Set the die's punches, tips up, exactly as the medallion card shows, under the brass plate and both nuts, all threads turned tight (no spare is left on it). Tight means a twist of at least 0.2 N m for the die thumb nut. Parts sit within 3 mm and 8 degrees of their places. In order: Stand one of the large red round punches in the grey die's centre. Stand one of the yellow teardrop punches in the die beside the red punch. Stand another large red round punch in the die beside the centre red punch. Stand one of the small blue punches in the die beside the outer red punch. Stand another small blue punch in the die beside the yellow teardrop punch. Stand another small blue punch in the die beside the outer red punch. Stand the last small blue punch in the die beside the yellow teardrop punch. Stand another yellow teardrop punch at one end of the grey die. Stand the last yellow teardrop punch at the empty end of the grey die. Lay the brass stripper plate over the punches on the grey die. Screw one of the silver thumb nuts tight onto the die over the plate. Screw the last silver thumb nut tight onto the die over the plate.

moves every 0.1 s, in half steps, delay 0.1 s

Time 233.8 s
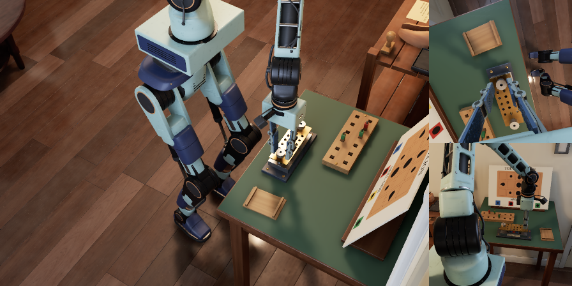C550 R529771472500600497412501547033e530639538

R500500500501382503500
R501498498499382502500
R500498500499382502500
R499500502501384503500e468486479
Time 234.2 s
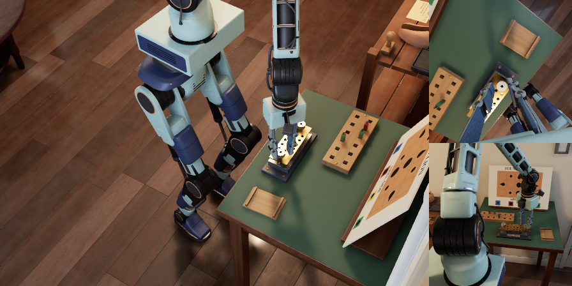C550 R529771472500600498408499461033e522634532

R500500500501382503500
R500500500499382502500
R500500500499384502500
R500500500501382503500
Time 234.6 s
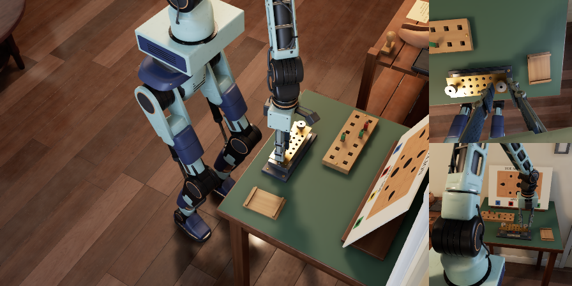C550 R529771472500600498472498404033e515631527

R500500500501382503500
R500500500499382502500e473494482
R500500500499384502500
R502500501500384504500
